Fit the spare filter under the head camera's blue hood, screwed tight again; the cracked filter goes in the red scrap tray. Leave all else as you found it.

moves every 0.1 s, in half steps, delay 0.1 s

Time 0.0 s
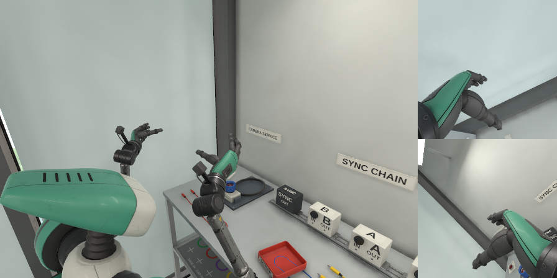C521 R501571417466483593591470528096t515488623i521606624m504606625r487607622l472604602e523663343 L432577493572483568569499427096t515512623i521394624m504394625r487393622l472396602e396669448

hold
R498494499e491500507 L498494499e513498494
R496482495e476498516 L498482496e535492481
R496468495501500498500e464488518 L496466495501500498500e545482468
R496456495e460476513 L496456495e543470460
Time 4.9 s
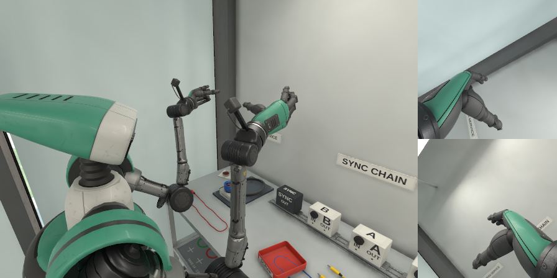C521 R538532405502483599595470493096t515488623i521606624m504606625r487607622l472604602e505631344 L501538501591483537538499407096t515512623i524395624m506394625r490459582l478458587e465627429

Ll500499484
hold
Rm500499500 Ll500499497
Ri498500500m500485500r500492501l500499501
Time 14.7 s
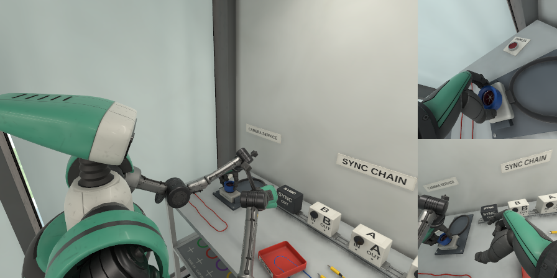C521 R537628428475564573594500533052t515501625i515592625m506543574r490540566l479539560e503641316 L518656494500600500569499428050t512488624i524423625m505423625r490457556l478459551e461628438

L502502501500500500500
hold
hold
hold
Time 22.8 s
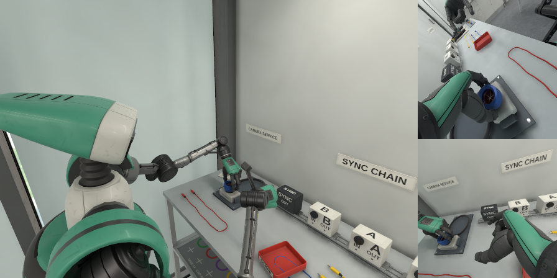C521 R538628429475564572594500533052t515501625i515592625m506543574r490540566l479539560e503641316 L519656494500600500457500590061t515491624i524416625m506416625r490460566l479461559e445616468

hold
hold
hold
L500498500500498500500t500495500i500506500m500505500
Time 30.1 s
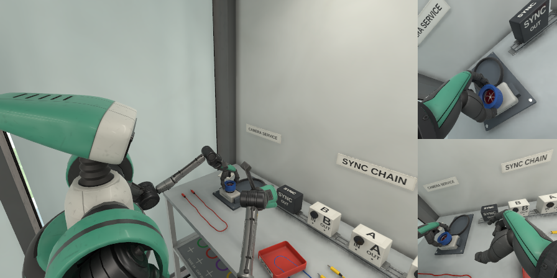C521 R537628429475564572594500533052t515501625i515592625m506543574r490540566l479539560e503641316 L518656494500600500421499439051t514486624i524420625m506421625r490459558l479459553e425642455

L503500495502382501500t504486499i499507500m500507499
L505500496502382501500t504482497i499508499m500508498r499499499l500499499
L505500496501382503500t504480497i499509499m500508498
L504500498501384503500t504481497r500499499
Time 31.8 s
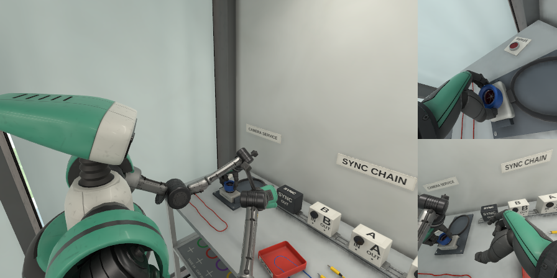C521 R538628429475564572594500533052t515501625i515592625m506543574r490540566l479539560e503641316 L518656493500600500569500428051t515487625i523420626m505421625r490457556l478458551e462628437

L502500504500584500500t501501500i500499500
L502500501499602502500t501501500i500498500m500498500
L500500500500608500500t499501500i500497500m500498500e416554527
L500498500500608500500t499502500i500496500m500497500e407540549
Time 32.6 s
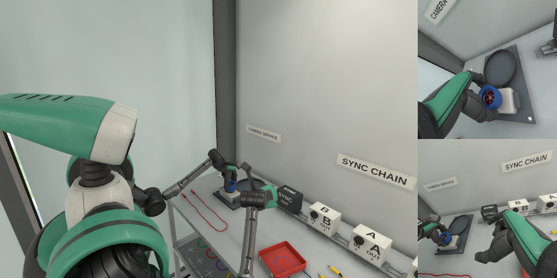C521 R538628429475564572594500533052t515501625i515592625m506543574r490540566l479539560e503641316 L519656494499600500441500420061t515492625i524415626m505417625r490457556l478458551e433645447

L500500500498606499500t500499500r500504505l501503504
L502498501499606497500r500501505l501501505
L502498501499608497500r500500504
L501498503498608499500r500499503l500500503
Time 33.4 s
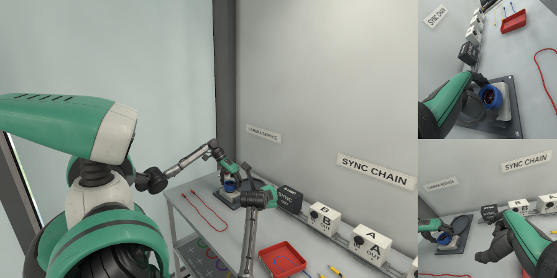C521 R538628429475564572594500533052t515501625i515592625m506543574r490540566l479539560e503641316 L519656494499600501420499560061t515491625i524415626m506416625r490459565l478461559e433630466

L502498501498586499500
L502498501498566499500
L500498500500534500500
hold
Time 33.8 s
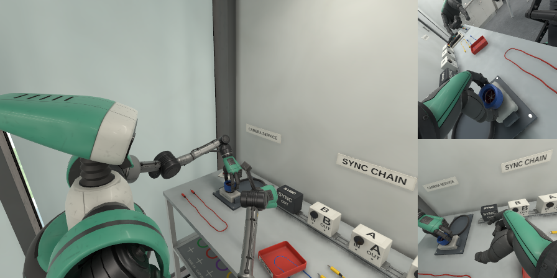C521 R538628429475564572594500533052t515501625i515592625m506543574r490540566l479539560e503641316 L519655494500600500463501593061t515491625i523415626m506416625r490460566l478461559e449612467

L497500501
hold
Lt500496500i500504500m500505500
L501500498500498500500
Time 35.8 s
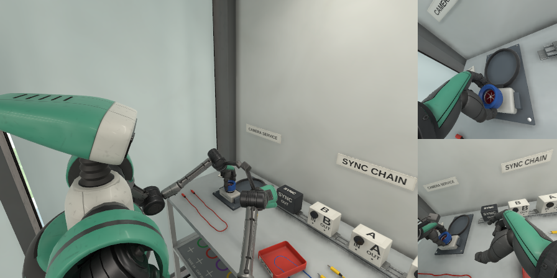C521 R537628429475564572594500533052t515501625i515592625m506543574r490540566l479539560e503641316 L518656494501600499463500407052t514487624i523419625m506421625r490459557l479460552e432644449

L504498498501382503500l500499499
L505500499501386503500t504480497
L503498502501388503500t504481497i500508499e602426463
L503498499501416503500e586432458
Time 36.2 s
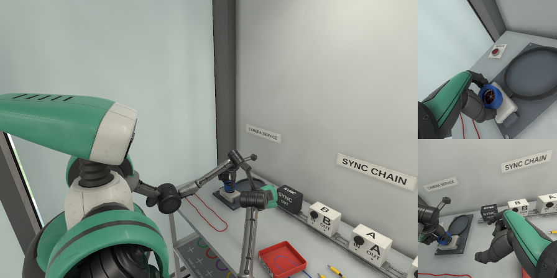C521 R537628428475564572594500533052t515501625i515592625m506543574r490540566l479539560e503641316 L518656494501600500546499411051t513487624i523421625m506422625r490458556l478458551e451636441

L504500498500460504500t505481498i500506500m501506499
Li499506500
hold
hold
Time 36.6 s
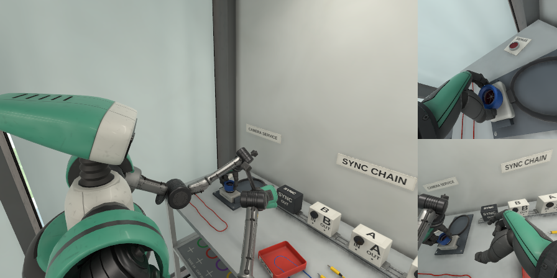C521 R538628429475564572594500533052t515501625i515592625m506543574r490540566l479539560e503641316 L518656493500600499570499428051t513487624i524420625m506422625r490458556l478458551e462627436

L502500501500500500500
hold
hold
hold
L502500501499504502500t503489499i500504499m500504499
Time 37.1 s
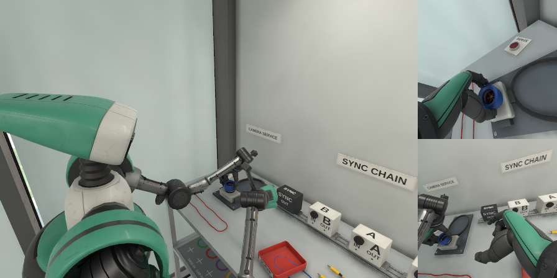C521 R538628428475564572594500533052t515501625i515592625m506543574r490540566l479539560e503641316 L518656493501600500570499429051t514487624i523420625m506422625r490458556l478458551e462628436

L503500502499512502500t500498500i500501500m500501500
L505500503500546500500t500501500i500499500m500499500e468536506
L503498502500584500500t500501500i500498500m500498500
L502498501499604502500t500501500i500498500m500498500
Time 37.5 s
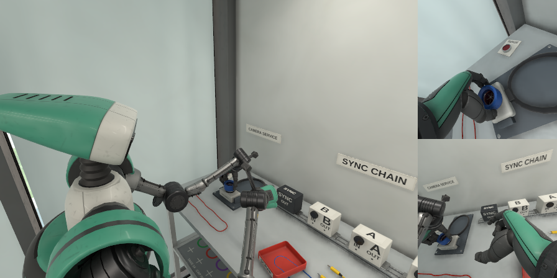C521 R538628429475564572594500533052t515501625i515592625m506543574r490540566l479539560e503641316 L519656494501600500552499414055t514489624i524419625m506420625r490458556l478458551e459631436

L500498500500606500500t500502500i500497500m500498500e418554521
L499498502501606498500t500503500m500497500e406538551
L500498500501606498500e408524559
L500498500500606500500t500501500r500500503l500501503
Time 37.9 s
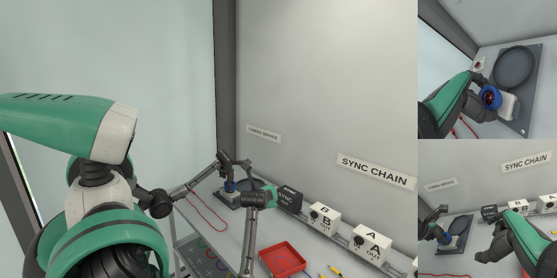C521 R538628429475564572594500533052t515501625i515592625m506543574r490540566l479539560e503641316 L519656494500600500476500403060t514492624i524416625m506417625r490458556l478458551e441643442

L500498500500606500500t501499500r500501504e435500550
L501498498498606499500r501503504l501502506
L500498500498604499500m500499500r500501505
L501498503498604499500r500501504l500500503
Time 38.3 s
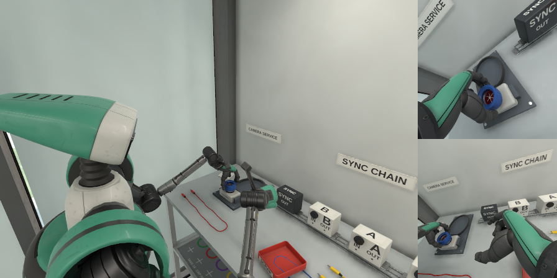C521 R538628429475564572594500533052t515501625i515592625m506543574r490540566l479539560e503641316 L519656494499600501414500449061t514492624i524416625m506416625r490460561l478460556e427643453

L500498504498604499500r500499503l500500502
L502498504497604498500r500500502
L502498504497606498500r500500502
L501498503498606499500l501500501
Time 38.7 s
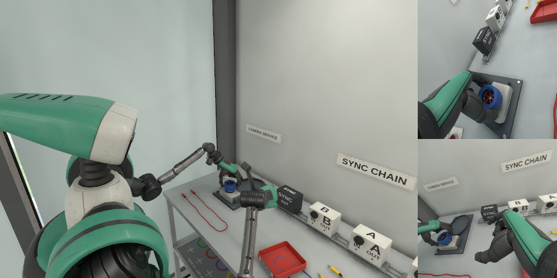C521 R538628429475564572594500533052t515501625i515592625m506543574r490540566l479539560e503641316 L519656494500600501403499524061t515491624i524416625m506415625r490460565l478461559e426636462

L501498503498604499500
L502496501497594501500
L503496499498584499500
L501498498500566500500
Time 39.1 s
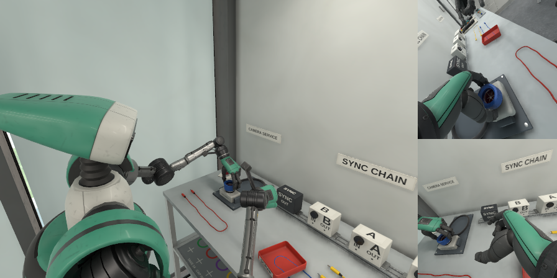C521 R538628429475564572594500533052t515501625i515592625m506543574r490540566l479539560e503641316 L519656495500600500444500583061t515491624i524416625m506415625r490460566l479461559e441620468

L497498501500534500500
L497498501
hold
hold
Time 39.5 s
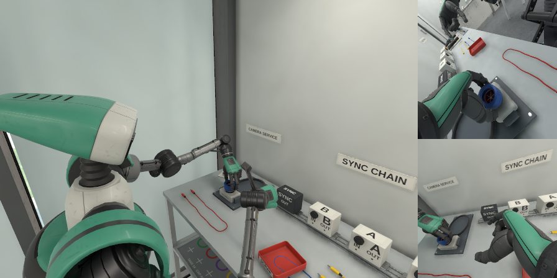C521 R538628429475564572594500533052t515501625i515592625m506543574r490540566l479539560e503641316 L519655494500600500464500593061t515491624i524416625m506415625r490460566l479461559e449610467

Lt500495500i500505500m500505500
L501500498500498500500
L501500498500496500500t500495500i500500501m500505500
L500500500500490500500i500501500m500501500
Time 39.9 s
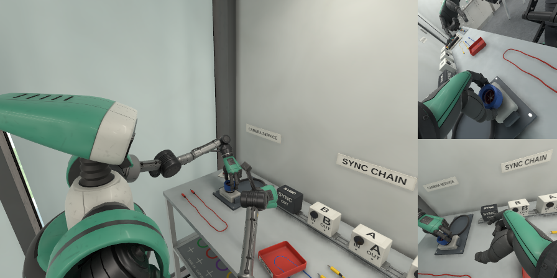C521 R538628429475564572594500533052t515501625i515592625m506543574r490540566l479539560e503641316 L519655494500600500463500593055t515488624i524418625m506419625r490460566l479461559e449610467

L500500500502462501500t501484498i499508499m500507498r500500498l500500499
L498500499502430501500t503470494i499516498m500513497r500500497l500500497
L497500498500410500500t504463490i498518497m500516495r500500497
L497500498501400498500t504467492i498516498m500514497r500500497l501500497e421584480
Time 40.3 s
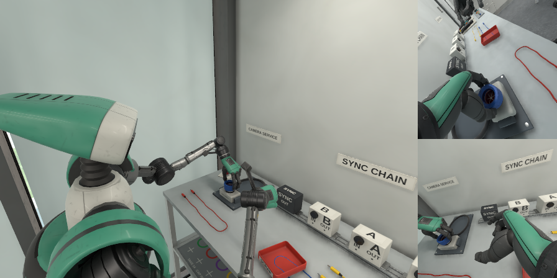C521 R538628429475564572594500533052t515501625i515592625m506543574r490540566l479539560e503641316 L519656494499600501433499574051t513486624i524419625m506421625r490460564l479460557e441620468

L499498497501396498500t505469493i498517498m500515497r500500497
L500498496500394500500t505473494i499515498m500513497r500500497l501499498
L500500496500394500500t505478496i499512498m500510498r500500497l500500498
L503500495500394500500t504484498i499508499m500507499l500500498
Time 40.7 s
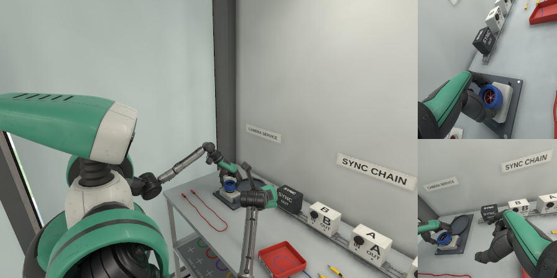C521 R538628429475564572594500533052t515501625i515592625m506543574r490540566l479539560e503641316 L519656494499600500400499506050t513486624i524420625m506421625r490460560l479460554e426635463

L503498495500394500500t504488499i499506499m500505499r500499497l500500498e505534456
L503500495500394500500t504491500i499505500m500503500l500499498
L503500495502394501500i499504500
L503498495502394501500t505487499i499506500m500504499r499498499l500499499
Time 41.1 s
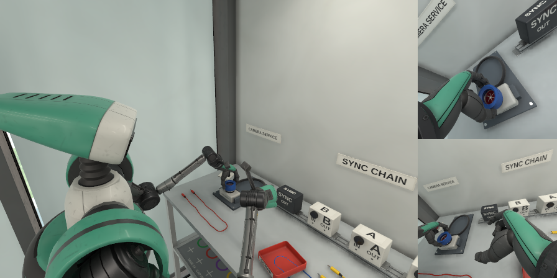C521 R537628429475564572594500533052t515501625i515592625m506543574r490540566l479539560e503641316 L518656494500600499426500433052t513487625i524420625m506421625r490459557l479459552e425642455

L505498496501394503500t505482497i499508499m500507498
L505498496501394503500t505480497i499510499m500508498
L505496496501394503500t504479497
L507494497501394503500i499510499
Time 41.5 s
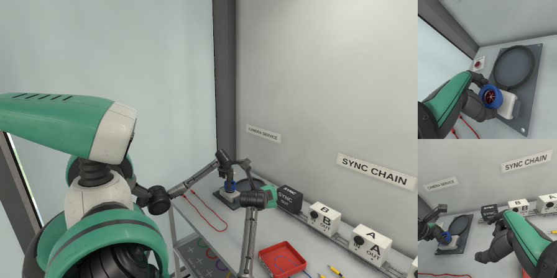C521 R537628429475564572594500533052t515501625i515592625m506543574r490540566l479539560e503641316 L518655494501600499495499400051t515486624i524420626m505421625r490457556l478459551e439642446

L507494497501420503500t504480497
L505496496503464502500
L501498498501492503500
L501498498t502481497r500499499
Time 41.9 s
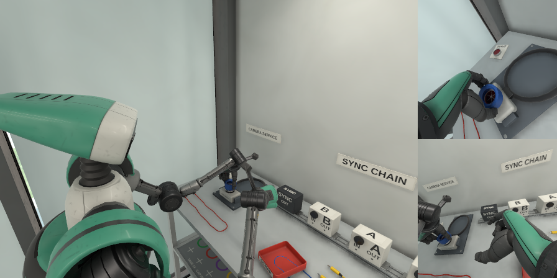C521 R538628429475564572594500533052t515501625i515592625m506543574r490540566l479539560e503641316 L519655493500600500540500408051t516486625i524419626m505421625r490457556l478459551e452635442

hold
hold
hold
R493504519498502499500 L500480500t501482497i499510499
R485508540 L499460502
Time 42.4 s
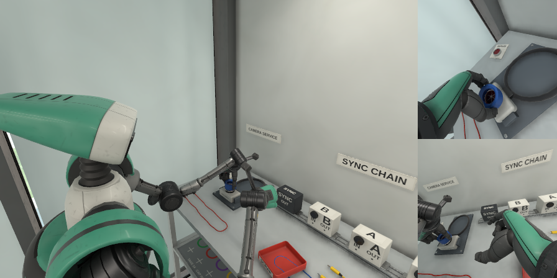C521 R538628429475564572594500533052t515501625i515592625m506543574r490540566l479539560e503641316 L519654493499600500540500408051t516486625i524419626m505421625r490457556l478459551e453634442

R477512565498504499500 L491450515500506500500t500482497m501507499
R472516586498506499500e512482558 L476456532500514500500e490500517
R466520599498506499500e529462557 L459474557500526500500
R468520600497508498500e527454563 L444494578500534500500
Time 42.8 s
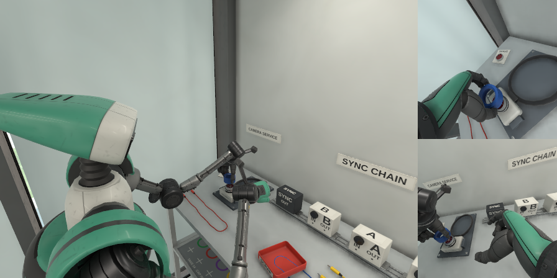C521 R533631442477565572595500530052t515501625i515592625m506543574r490540566l479539560e503640326 L517645496500600500535500406051t515486624i524419626m506421625r490457556l478459551e453633444

R468520600497508498500e505464578 L438502588500538500500
R467520602498508499500e482474587 L438504588500540500500
R464522602497508501500e480468588 L439516582500538500500
R466524599497506501500e490450583 L446530575501534498500
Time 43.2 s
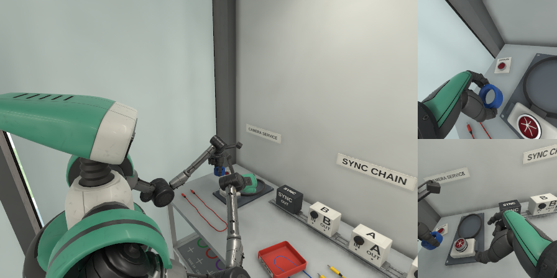C521 R527636464481567572597500525052t515501625i515592625m506543574r490540566l479539560e505632342 L504645514499600500508500400051t515486624i524419626m506421625r490457556l478459551e440637453

R473532588498506499500e494440571 L461554553501524498500t501483498i499509499
R480540572e492442560 L477574531501514498500
R489538549e490456543 L491582511
R496530530500502500500e492472528 L497576501
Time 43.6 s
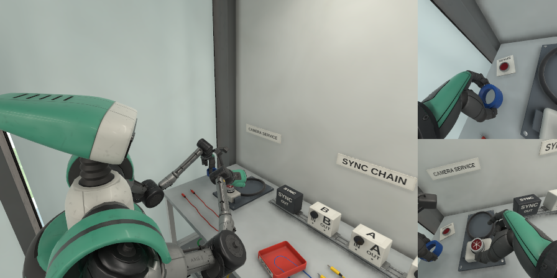C521 R520643483484568571598500522052t515501625i515592625m506543574r490540566l479539560e503620358 L496656527500600500489500401051t515486624i524419626m506421625r490457556l478459551e428641456

R499516513e496486514 L499556497502500501500
L501538498
L501522498
R498500499 L499518497
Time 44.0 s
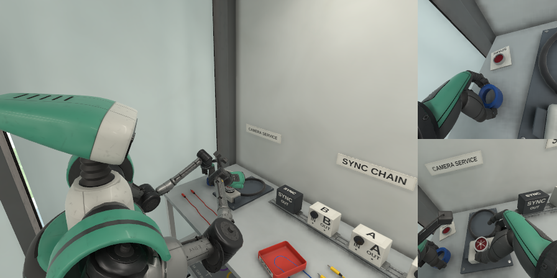C521 R520647487484568571598500521052t515501625i515592625m506543574r490540566l479539560e502616362 L495669527499600500488500401051t515486625i524419626m506421625r490457556l478459551e425644453

L500508500
hold
hold
R497514510t500502500i500496500e494492510 Lt501487498i499507499m500506499
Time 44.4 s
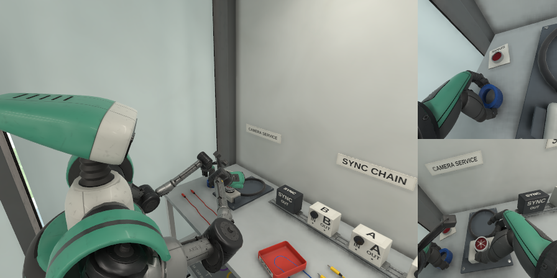C521 R519647487484568571598500521052t515501625i515592625m506543574r490540566l479539560e502616362 L495672527500600500489500401051t515486625i524419626m506421625r490457556l478459551e425644453

R495528520t500504500i500494500e488484521 Lt500496500i500502500m500502500
R494538525t500504500i500494500e479482527 Lt500501500i500499500m500499500
R494544522t500504500i500494500e474486528 L500498500t500501500i500499500m500499500
R496536514t500504500i500494500e477490523 L500484500t500501500i500498500m500498500
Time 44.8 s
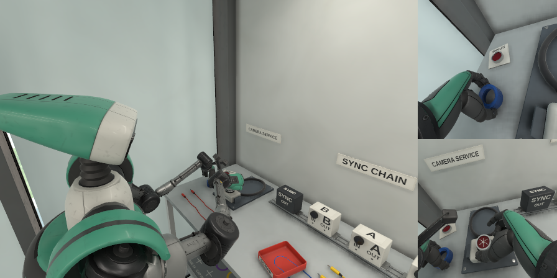C521 R518653491484568571598501521046t515504625i515587625m506543574r490540566l479539560e499614366 L495671527500600500489500401053t514488625i524418626m506420626r490457556l478459551e425644453

R499528506t500504500i500494500e485496514 L498468499t500502500i500498500m500498500
R499514502t500504500i500495500 L500450500t500506500i500495500m500494500r500501501l500501501
R500504500t500504500i500495500 L501446498t500510500i499490500m500489500r500501502l501502503
Rt500504500i500495500 L501452498t500512500i499488500m500487500r500502506l501502505
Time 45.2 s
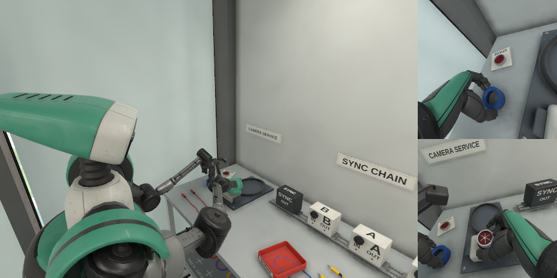C521 R518659493484568571598500521038t515509625i515579625m506543574r490540566l479539560e495613370 L495665527500600500489500401060t514491625i525415626m506417626r490457556l478459551e426643454

Rt500504500i500495500 L500466500i500493500r500501504
Rt500504500i500495500 L500482500t501504500i500497500r500501506
Rt500504500i500496500 Lr500501505l500500502
Rt500504500i500496500 Lr500501503
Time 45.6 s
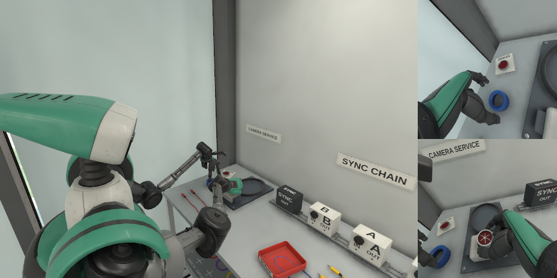C521 R518659493484568571598500521030t515514624i516573625m506543574r490540566l479539560e495613370 L495658527500600500489500401083t515502625i524404626m506404626r490459562l479461556e427641456

Rt500499500i500496500 Lr500500502l500500502
Rt500502500i500499500
Rt500508499i500494499m500500499r500500499l500500499 Ll500500502
Rt501514498i501490498m500500497r500500497l500500497
Rt501514498i501488497l501500497
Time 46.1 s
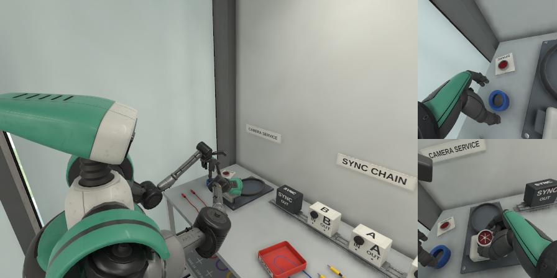C521 R518659493484568571598500521026t515516624i515570625m506543574r490540565l479539559e495613370 L495658527500600500489500401084t515502625i524404626m506404626r490460566l478461559e427641456

Rt501515498i502487497m500500497r500500497 L500498500
Ri501487497m500500497r500500497l501501498 Lt500501500i499499500m500506499l501500500
Rm500500497r500500497l500500498 Lt500504500i496495500m499527491
Rm500500497r500500497l500500498 Lt500507499i494493499m499543474
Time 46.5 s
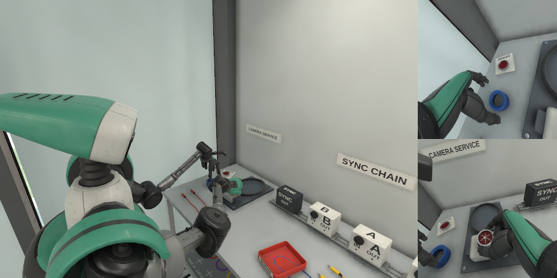C521 R518659493484568571598500521025t515516624i515569625m507543569r490540561l479540556e495613370 L495658527500600500489500401083t515503625i523403626m506409625r490460566l479461560e427641456

Rm500500497r500500497l500500498 Lt500508498i493493498m500539459
Lm501523461
Rt500515498m500500497r500501498l500501498
hold
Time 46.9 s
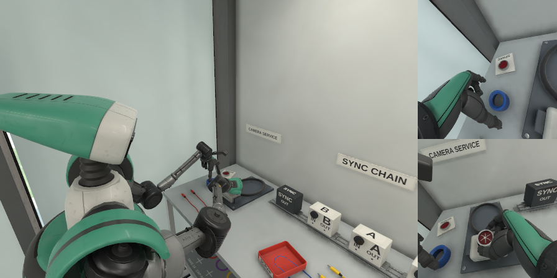C521 R518659493484568571598500521025t515516624i515569625m507544566r490540558l479540553e495613370 L495658527500600500489500401072t515511623i516395624m506455579r490460566l479461559e427641456

Lm500501497
Ri502487497m500501498r499501499l500501499 Lm500500499
hold
hold
Rm500501500r500501499
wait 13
R502480497 L501480503500498496500t500492502i500502501
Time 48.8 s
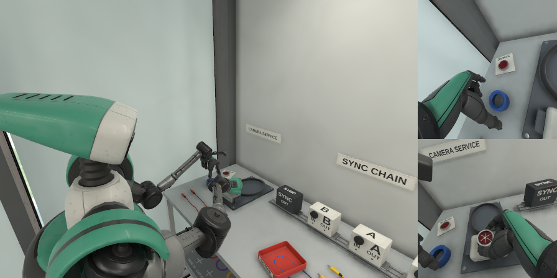C521 R518659493484568571598500521026t515516625i515569625m507545563r490542556l478542551e495613370 L495658527500600500489500401072t515512623i515394624m506457575r490460566l479461559e427641456

R505458487498502499500 L503466507501496491500t500489502i500507502
R516448458496508500500e559474463 L510472515502488478500t500491501i500511501
R526452429490512501500e575472445 L516490524504480465500t500495500i500507501
R536464409486514501500e572480434 L519504527505478456500t500497500i500504500
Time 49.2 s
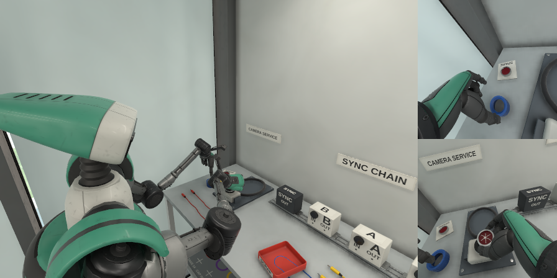C521 R521651487488570570599500517026t515517624i515569625m507545563r490542556l478542551e502610366 L497653530512599501495502400056t515502625i515404626m506457575r490460566l479461559e429641456

R537474403485516502500e560488431 L520512528506476455500t500497500i500503500m500500499
R539482400485516502500e551492430 L519512530506474455500t500492501i500508501m500500498r500500498l500500499
R539492400483516501500e543492432 L519514530506476455500t500499500i500501500m500500499r500501500l500499500
R540500398483518501500e536492436 L524518531506476455500t500502500m500500501r500500501l500500501
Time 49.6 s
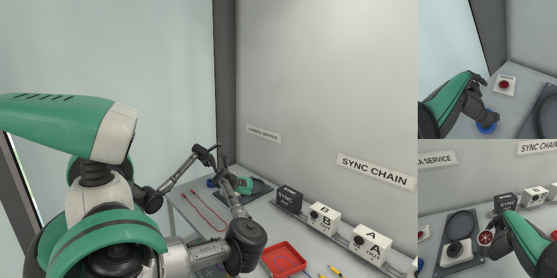C521 R529646466495577563600502505026t515517624i515569625m507545563r490542556l478542551e515607351 L503655536543590510514504401048t515496625i516410626m506456573r490460565l479461559e429644451

R540504398483520501500e531494437 L526524534506476455500r500500501l500500501
R540508398482518503500e524504437 L530536539505478461500
R539512400482518503500 L534546541504482470500
R542514399483518501500 L531542535504490481500
